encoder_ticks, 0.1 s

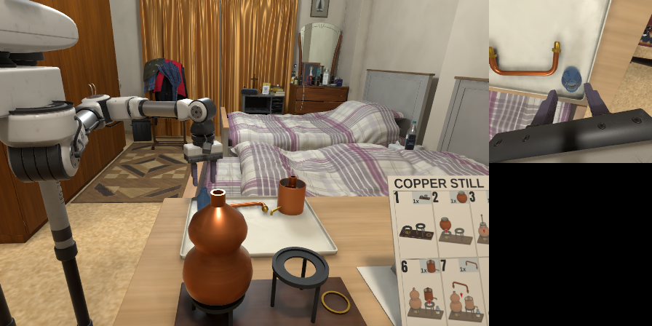R joints -106 95 83 125 82 93 41, 527 269 111, 0 0 -100, -87 -50 -1, 48. Torso joints 633. Base. Camera 667 -556 477, -1 94 -34, 100 3 3
844,3125,2987,3465,2983,3110,2514,48,633,0,0,2048

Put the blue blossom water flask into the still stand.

843,3117,3005,3471,2999,3102,2512,48,633,0,0,2048
